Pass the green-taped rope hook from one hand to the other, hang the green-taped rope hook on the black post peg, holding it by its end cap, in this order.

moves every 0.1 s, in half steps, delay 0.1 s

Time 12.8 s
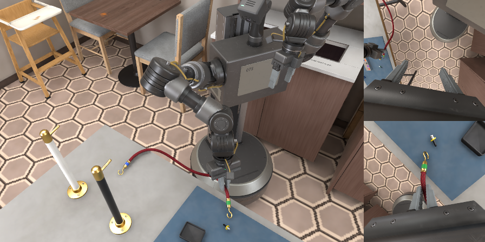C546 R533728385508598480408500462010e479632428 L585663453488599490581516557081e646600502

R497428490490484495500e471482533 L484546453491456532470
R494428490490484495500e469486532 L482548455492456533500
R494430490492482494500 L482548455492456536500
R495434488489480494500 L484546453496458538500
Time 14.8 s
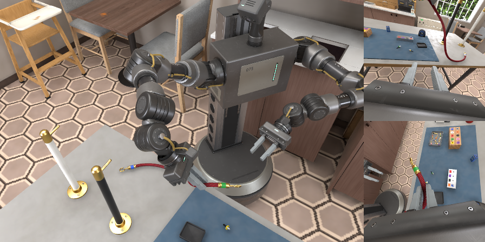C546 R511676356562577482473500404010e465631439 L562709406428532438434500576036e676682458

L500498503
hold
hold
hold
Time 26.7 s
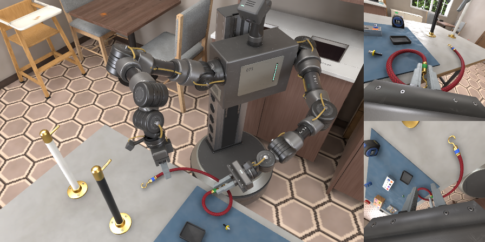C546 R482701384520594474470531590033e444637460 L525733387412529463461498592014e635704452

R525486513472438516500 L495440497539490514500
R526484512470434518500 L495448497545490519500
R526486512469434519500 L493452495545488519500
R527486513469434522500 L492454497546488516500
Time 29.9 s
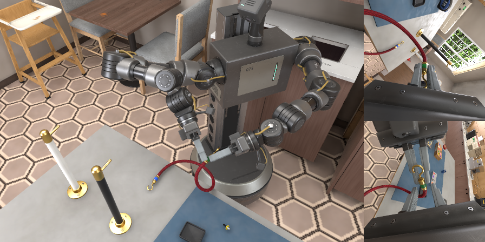C546 R514690388536559428496424436033e435647468 L518689389408532477485418445014e627674451

R508508488
R503502497
hold
R501500502500500500466
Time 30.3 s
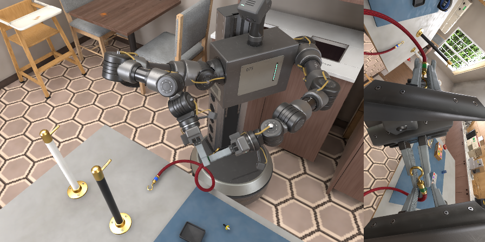C546 R516692386537559428497423436033e436646465 L518689389408532477485418445014e627674451

R500500500
hold
L500500500
hold
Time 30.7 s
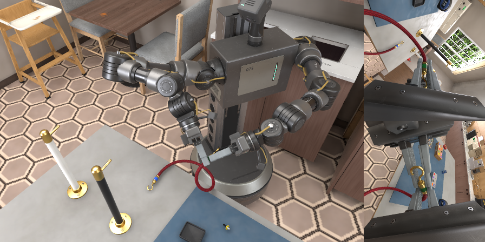C546 R516692386537559428497424436014e436646465 L518689389408532477485418445014e627674451

hold
hold
hold
L501500502499500498522
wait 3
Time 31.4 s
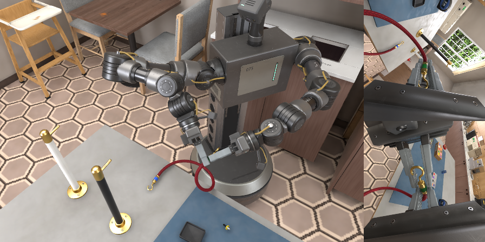C546 R516692386537559428496423436013e436646465 L518689389408532477485417446029e627674451

hold
hold
L517494504
L547484512
R495490497500506497500 L574474516e582482498
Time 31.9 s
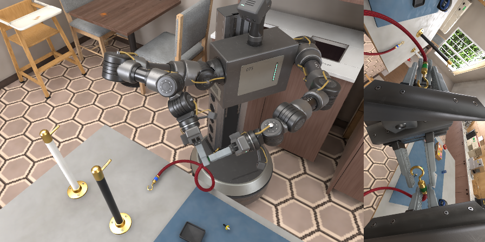C546 R516692386537559428496423436013e436646465 L519689390408532477485417446036e628673451

R483476486502518493500 L587468518e592480503
R465468480505530490500 L582470516
R452468481507538486500 L567476511
R442472484504544483500 L544484505
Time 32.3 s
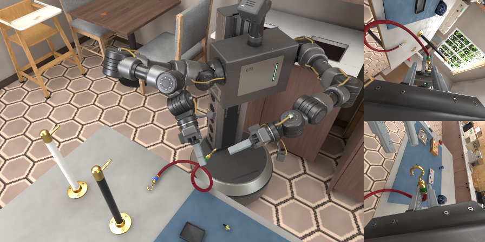C546 R512688383530559425485425435013e438642467 L536683393408532477485417446036e647670452

R431472488503548482500 L520494501
R424474491503548482500
R420472493500548482500
R417474495497546481500
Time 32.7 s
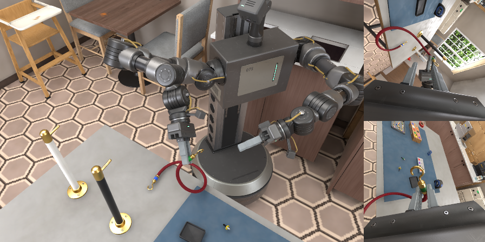C546 R500683380514558420458430442013e439636471 L542681394408532477485417446036e652670452

R414474498497546481500 L500500500499500498500
R414476498494546481500
R415476499492546481500
R415478499489546481500
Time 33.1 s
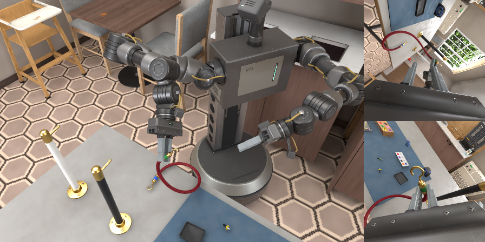C546 R479677379492556418429439465013e439634477 L542681394408532477484417446036e652669452

R416480501489546481500
R421484500486544480500 L500498500
R426486497482544482500
R435488495482542482500e521470500
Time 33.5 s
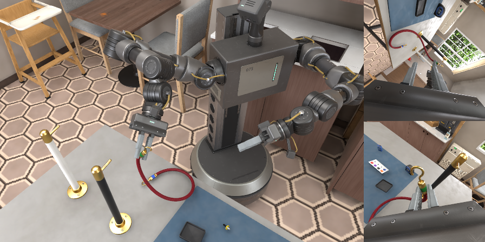C546 R461673379473551419414450497013e439633480 L542681394408532477484417446036e652669452

R445490494481540484500e529462494
R458492494483534486500e522474486
R467496492485526489500
R477500491491516492500
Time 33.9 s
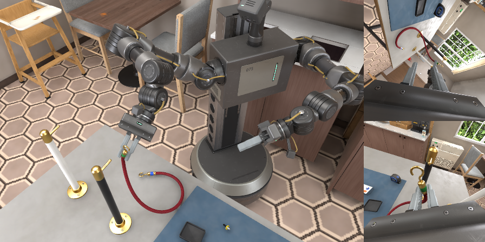C546 R449671378456545423412463529013e443628478 L542681394408532477484417446036e652669452

R490500495496506498500
hold
hold
R501500502
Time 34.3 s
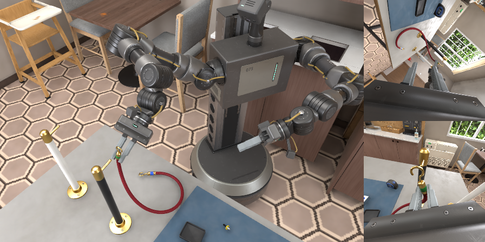C546 R446671376451543424413467537013e444627476 L542681394408533477484417446036e652669452

hold
hold
R500500500
hold
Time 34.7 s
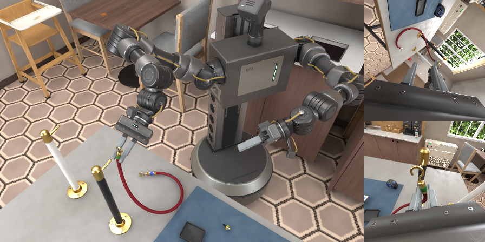C546 R446671376451543424413467537013e444627476 L542681394408533477484417446036e652669452

hold
hold
hold
R485506486
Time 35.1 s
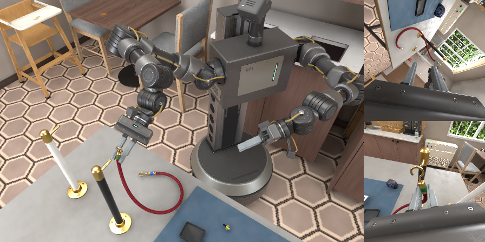C546 R445671376451543424413467537013e444627476 L542681394408532477484417446036e652669452

R472512474
R471514469
R478510471
R483504475
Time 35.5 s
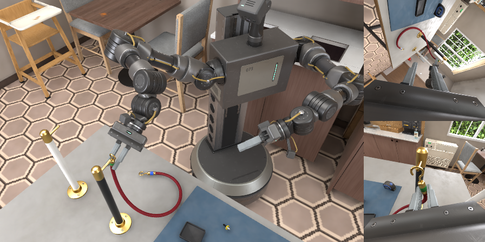C546 R440673371451543424413467537013e442631474 L541681393408533477484417446036e652669452

R485504476
R483506477
R485510479
R492508488
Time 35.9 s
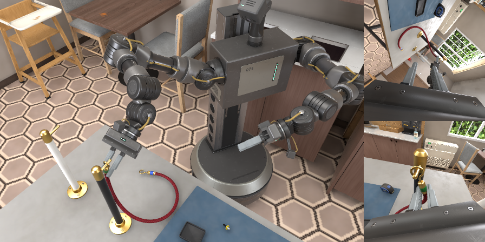C546 R437675366451543424413467537013e440634471 L542681394408532477484417446036e652669452

R499504496
hold
hold
hold
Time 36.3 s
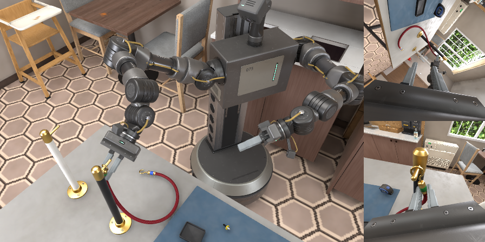C546 R436676364451543424413467537013e440636470 L542681394408532477484417446036e652669452

R500502500500500500526
hold
hold
hold
hold
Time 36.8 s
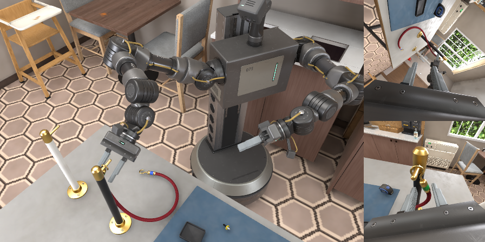C546 R436676364451543424413467537037e440636470 L542681394408532477484417446036e652669452

hold
R502496506
R514488522
R528476542
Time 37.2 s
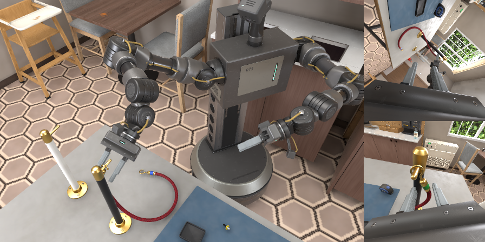C546 R436676365451543424413467537039e440636470 L542681393408533477484417446036e652669452

R537470555
R541468563
R542472564
R539476561
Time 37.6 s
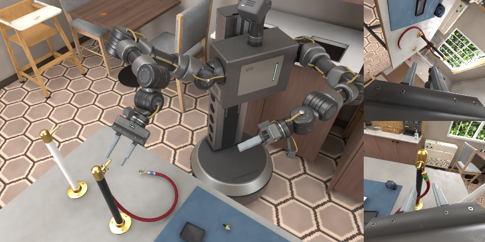C546 R444670377451543424413467537039e442629477 L542681394408532477484417446036e652669452

R533484551e531454536
R527488540e537452534
R517492523e525468520
hold
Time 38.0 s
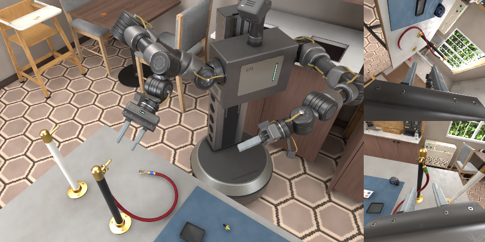C546 R451666387451542424413467537039e448620485 L542681394408532477484417446036e652669452

R500502500502500499500
hold
hold
hold
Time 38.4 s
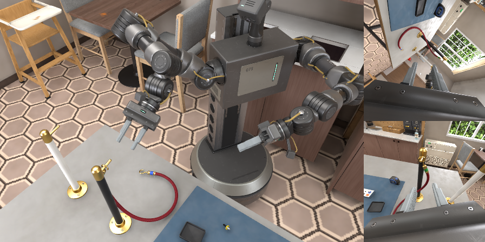C546 R451667388451543424413467537039e450618486 L541681393408533477484417446036e652669452

hold
hold
hold
hold
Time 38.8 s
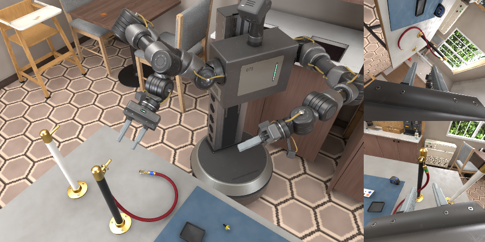C546 R451666388451543424413467537039e450618486 L542681394408532477484417446036e652669452

hold
hold
hold
hold
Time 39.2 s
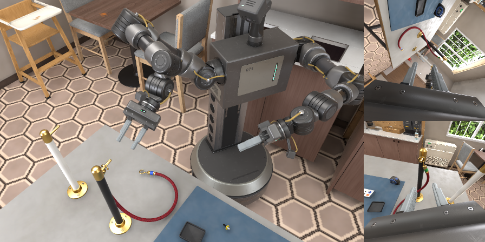C546 R451666388451543424413467537039e450618486 L542681394408532477484417446036e652669452

hold
hold
hold
hold
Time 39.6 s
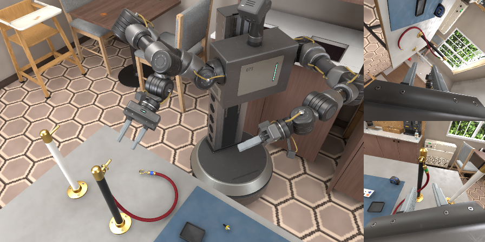C546 R451666388451543424413467537039e450618486 L542681394408532477484417446036e652669452

done
